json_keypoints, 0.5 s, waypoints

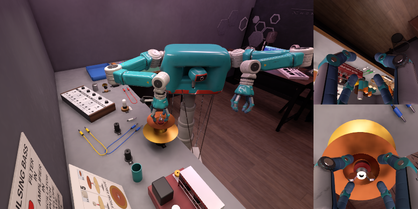R 414 -231 190, -2 -3 -100, -79 61 0, 63, tips 0 -37 123, 36 0 123, 0 39 123, -40 0 123. L 417 185 247, 37 -11 -92, -48 83 -29, 47, tips 0 30 123, 31 0 124, 0 -30 123, -30 0 123. Base. Camera 1111 -223 725, -84 -3 -55, -3 100 0
{"right": {"points": [416.4, -227.1, 310.1, 446.4, -256.3, 190.3, 380.7, -205.9, 190.1], "thumb": [0.0, -36.8, 123.1], "index": [36.1, 0.0, 123.3], "middle": [0.0, 39.5, 123.0], "ring": [-39.9, 0.0, 122.7]}, "left": {"points": [372.6, 198.1, 357.5, 401.1, 212.3, 237.1, 433.1, 156.8, 256.7], "thumb": [0.0, 30.2, 123.3], "index": [30.9, 0.0, 123.5], "middle": [0.0, -30.1, 122.8], "ring": [-29.9, 0.0, 122.8]}, "base": [0.0, 0.0, 0.000]}

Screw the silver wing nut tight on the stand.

{"right": {"points": [414.2, -230.0, 311.2, 442.5, -260.6, 191.5, 377.6, -210.9, 191.4], "thumb": [0.0, -37.3, 123.0], "index": [37.4, 0.0, 122.9], "middle": [0.0, 38.2, 123.4], "ring": [-37.6, 0.0, 123.3]}, "left": {"points": [372.7, 198.3, 357.4, 401.2, 212.4, 236.9, 433.2, 156.9, 256.6], "index": [30.8, 0.0, 123.6], "middle": [0.0, -29.5, 122.7], "ring": [-30.0, 0.0, 122.7]}, "base": [-0.2, 0.0, 0.000]}
